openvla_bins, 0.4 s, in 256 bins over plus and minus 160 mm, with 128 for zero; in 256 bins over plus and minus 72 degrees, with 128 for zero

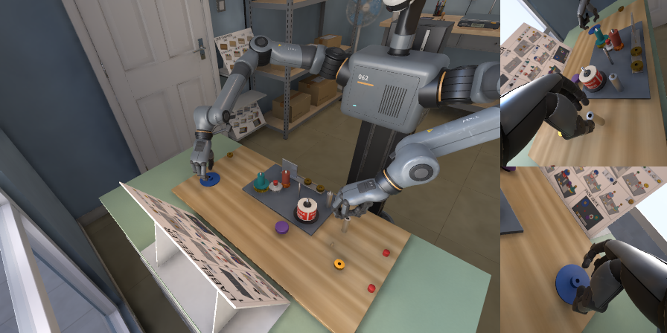R -162 30 956, 7 77 64, -28 63 -73, 21, tips 17 21 107, 26 72 109, 6 44 75, -13 40 67. L 282 130 704, 6 77 64, 99 3 -13, 29, tips 17 -24 123, 26 -69 124, 6 -70 124, -13 -40 67. Base. Camera 662, -6 -77 -64

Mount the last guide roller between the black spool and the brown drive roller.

127 129 129 128 128 128 55 128 128 128 128 128 128 128 128 128 128 128 128 128 130 129 128 128 128 76 128 128 128 128 128 128 128 128 128 128 128 128 128 128 128
